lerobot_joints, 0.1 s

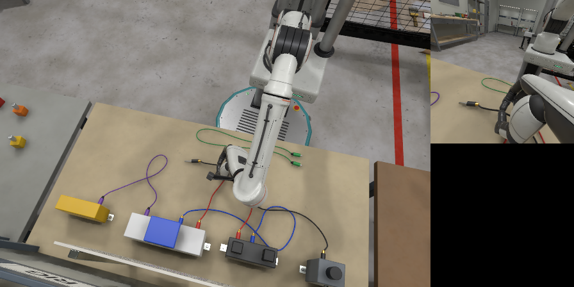R joints -4 51 77 -57 111 156, 591 -98 859, 5 -41 -91, -99 -11 0, 0, tips 25 57 155, 27 75 157, 9 64 88, -14 61 79, -31 59 72. Torso joints 522. Base. Camera 949 29 1875, -40 -16 -90, -35 94 -1
{"j1.pos": -3.5, "j2.pos": 50.6, "j3.pos": 76.6, "j4.pos": -57.1, "j5.pos": 111.3, "j6.pos": 156.5, "grip.pos": 0, "thumb_x.pos": 24.6, "thumb_y.pos": 57.1, "thumb_z.pos": 154.7, "index_x.pos": 26.6, "index_y.pos": 75.1, "index_z.pos": 156.6, "middle_x.pos": 9.3, "middle_y.pos": 63.7, "middle_z.pos": 88.4, "ring_x.pos": -14.2, "ring_y.pos": 61.0, "ring_z.pos": 79.2, "little_x.pos": -31.4, "little_y.pos": 59.4, "little_z.pos": 71.9, "t1.pos": 522.1, "forward.pos": 0.0, "left.pos": 0.0, "turn_left.pos": 0.0}

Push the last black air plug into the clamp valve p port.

{"j1.pos": -4.1, "j2.pos": 52.0, "j3.pos": 76.8, "j4.pos": -55.6, "j5.pos": 108.8, "j6.pos": 157.7, "grip.pos": 0, "thumb_x.pos": 25.7, "thumb_y.pos": 67.1, "thumb_z.pos": 149.7, "index_x.pos": 28.2, "index_y.pos": 65.6, "index_z.pos": 151.6, "middle_x.pos": 9.2, "middle_y.pos": 63.9, "middle_z.pos": 88.9, "ring_x.pos": -14.5, "ring_y.pos": 61.5, "ring_z.pos": 79.6, "little_x.pos": -30.3, "little_y.pos": 59.3, "little_z.pos": 72.8, "t1.pos": 522.1, "forward.pos": 0.1, "left.pos": 0.0, "turn_left.pos": 0.0}
